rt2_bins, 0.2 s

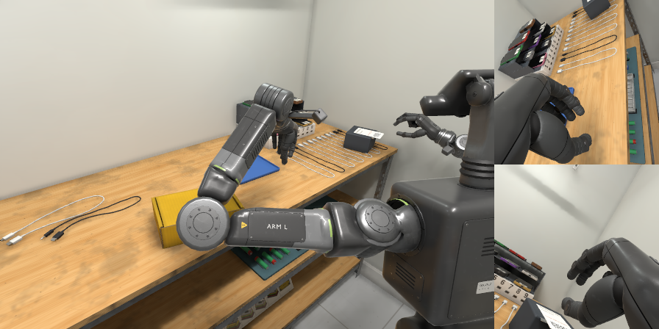R 646 -246 971, 72 54 -42, 34 26 91, 24, tips 15 27 124, 23 66 126, 6 66 125, -10 40 66, -22 39 59. L 380 303 1013, 7 -5 -100, -85 52 -8, 26, tips 15 -26 124, 21 -67 126, 4 -67 125, -12 -68 122, -27 -70 109. Base. Camera -336 558 1384, 87 -17 -47, -18 -98 3

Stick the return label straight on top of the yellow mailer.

0 138 116 117 128 128 128 190 128 128 128 128 128 128 128 128 128 128 128 128 128 128 128 128 128 128 128 128 128 186 128 128 128 128 128 128 128 128 128 128 128 128 128 128 128 128 128 128
